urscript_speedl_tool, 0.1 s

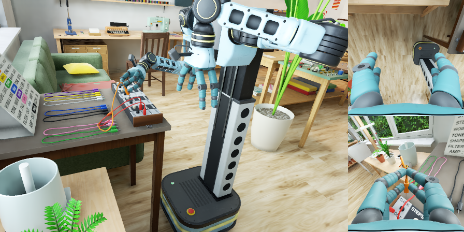R -179 356 942, -33 32 -89, -87 26 42, 0, tips 19 -6 132, 19 7 132, -19 11 131, -19 -10 131. L 80 234 598, 0 100 0, -43 0 90, 112, tips 19 66 131, 19 -66 131, -19 -66 131, -19 66 131. Base. Camera 525, 4 46 89, 100 -8 0

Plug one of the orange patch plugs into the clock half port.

speedl(in_tool([-0.025, -0.127, -0.071, -0.65, 0.71, -0.60]), a=5) # right
rq_move(255) # right
set_thumb([0.000, 0.000, 0.000]) # right
set_index([0.000, 0.000, 0.000]) # right
set_middle([0.000, 0.000, 0.000]) # right
set_ring([0.000, 0.000, 0.000]) # right
speedl(in_tool([0.000, 0.000, 0.000, 0.00, 0.00, 0.00]), a=5) # left
rq_move(0) # left
set_thumb([0.000, 0.000, 0.000]) # left
set_index([0.000, 0.000, 0.000]) # left
set_middle([0.000, 0.000, 0.000]) # left
set_ring([0.000, 0.000, 0.000]) # left
set_base([0.000, 0.000, 0.00])
